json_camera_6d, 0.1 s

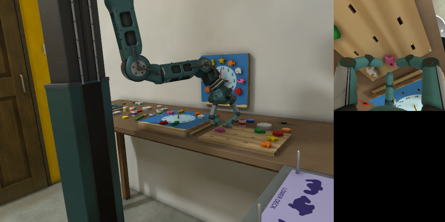R 218 57 973, 5 97 22, -97 0 25, 34, tips 0 -26 136, 22 13 137, -22 12 136. Base. Camera 325, -6 -97 -22
{"arm": {"position": [0.218, 0.057, 0.973], "rotation": [-0.243, 0.227, -0.943, -0.968, -0.002, 0.249], "gripper": 0.034, "thumb": [0.000, -0.026, 0.136], "index": [0.022, 0.013, 0.137], "middle": [-0.022, 0.012, 0.136]}, "base": [0.000, 0.000, 0.000]}

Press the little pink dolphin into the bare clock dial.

{"arm": {"position": [0.218, 0.068, 0.975], "rotation": [-0.244, 0.228, -0.943, -0.968, -0.002, 0.250], "gripper": 0.034, "thumb": [0.000, -0.026, 0.136], "index": [0.022, 0.012, 0.136], "middle": [-0.021, 0.012, 0.136]}, "base": [0.000, 0.000, 0.000]}
